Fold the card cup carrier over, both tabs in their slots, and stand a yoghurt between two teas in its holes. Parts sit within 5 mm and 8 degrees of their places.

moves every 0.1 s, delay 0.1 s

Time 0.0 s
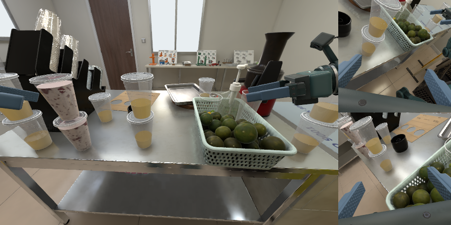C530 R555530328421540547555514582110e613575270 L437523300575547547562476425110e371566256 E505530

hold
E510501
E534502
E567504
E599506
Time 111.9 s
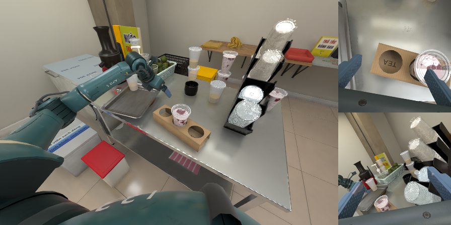C542 R600538290477493597594522524110e604586177 L491584382537583542575500434110e413562317 E518542

L499501501 B525531539
B527533543
R500499500 B529535545
B530537547
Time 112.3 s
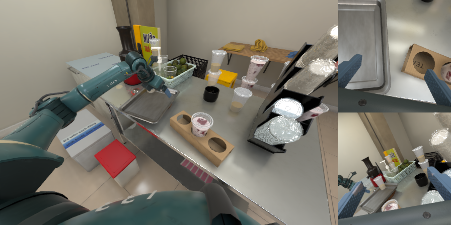C542 R600538290477493597594522524110e604586177 L491584382537583542575500434110e413562317 E518542

B531538548
R499500500 B531538549
B530537548
B529536546
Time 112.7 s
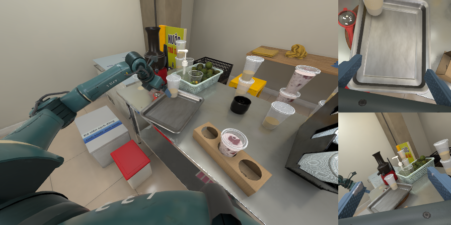C542 R600538290477493597594522524110e604586181 L491584382537583542575500434110e410562317 E518542

B528535544
B527533542
B525530539
B522526534
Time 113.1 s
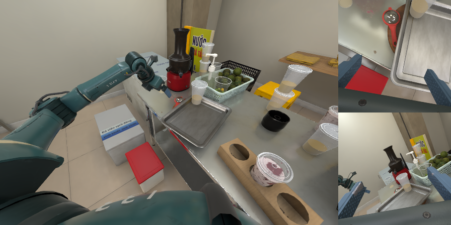C542 R600538290477493597594522524110e604586180 L492584382537583542575500434110e411562317 E518542

B519522529
B516519524
B513515519
B509510514
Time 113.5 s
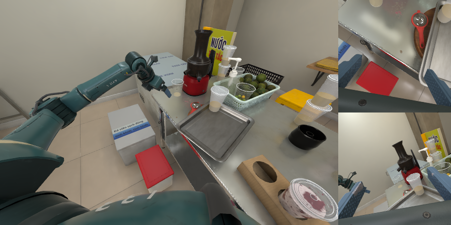C542 R600538290477493597594522524110e604586178 L492584382537583542575500434110e412562317 E518542

B505505508
hold
hold
hold
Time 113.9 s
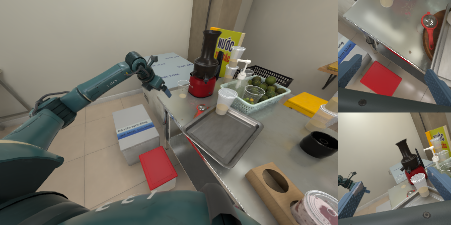C542 R600538290477493597594522524110e604586176 L492584382537583542575500434110e413562317 E518542

hold
hold
E494499
E475495
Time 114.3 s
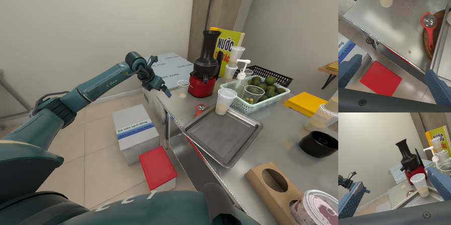C542 R600538290477493597594522524110e604586177 L491584382537583542575500434110e413562317 E518542

E446490
E414484
E385479
E364475
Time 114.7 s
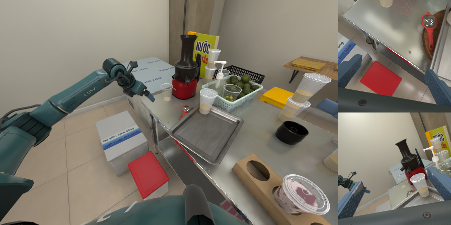C540 R586539308458493591588522542110e612587197 L462585377528583549586500450110e397563298 E507540

E352473
E352474
E364476
E385479
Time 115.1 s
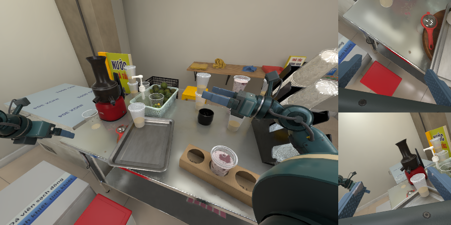C534 R523542343413493549547522585110e608590268 L381588327495583556600500510110e375566225 E471534

E415485
E450491
hold
hold
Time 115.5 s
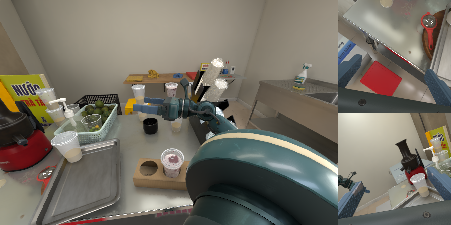C529 R473543342401493509508522597110e581591309 L350589268472583549587500550110e387567173 E447529

hold
hold
hold
hold
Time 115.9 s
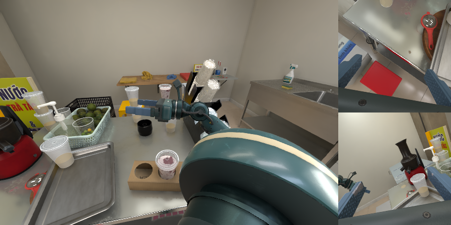C529 R469544341400493506505522597110e579591311 L349590264471583548585500552110e388568170 E445529

hold
R500499501500500501500
R500495504501501503500e499501500
R501490508502502507500e499501500
